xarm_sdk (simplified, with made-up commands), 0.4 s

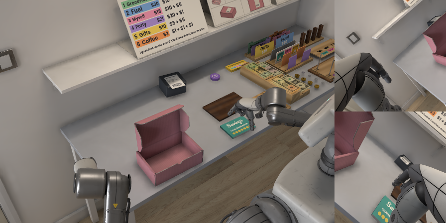R 599 -293 142, 14 2 -99, 98 12 14, 74, tips 9 -10 133, 16 112 134, 7 47 80, -11 43 72. L 560 424 296, 22 -6 -97, -94 25 -23, 34, tips 13 -16 134, 16 -85 135, 7 -47 80, -11 -43 71. Base. Camera -199 664 1198, 63 -45 -63, -60 -80 -3
right.set_servo_cartesian([599.0, -292.7, 142.1, 172.0, 0.0, 96.8])
right.set_gripper_position(604)
right.move_thumb(8.8, -9.9, 133.0)
right.move_index(16.1, 112.5, 134.1)
right.move_middle(6.9, 47.5, 80.1)
right.move_ring(-10.7, 43.4, 71.6)
left.set_servo_cartesian([560.2, 423.7, 296.4, -166.7, 0.0, -104.9])
left.set_gripper_position(279)
left.move_thumb(12.9, -16.1, 133.9)
left.move_index(16.1, -85.2, 135.3)
left.move_middle(6.8, -47.4, 80.5)
left.move_ring(-10.8, -43.4, 71.5)
base.move(0.0, 0.0, 0.0)

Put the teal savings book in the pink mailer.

right.set_servo_cartesian([597.0, -293.3, 143.2, 171.9, 0.0, 96.8])
right.move_thumb(8.3, -10.0, 132.9)
right.move_index(16.1, 112.5, 134.3)
right.move_middle(6.9, 47.0, 79.4)
right.move_ring(-10.9, 43.3, 71.5)
left.set_servo_cartesian([557.8, 422.7, 298.0, -166.6, 0.1, -104.9])
left.set_gripper_position(281)
left.move_thumb(12.4, -15.9, 133.9)
left.move_index(16.1, -85.3, 135.4)
left.move_middle(6.8, -46.9, 80.4)
left.move_ring(-10.8, -43.1, 71.8)
base.move(20.1, 5.3, -0.2)
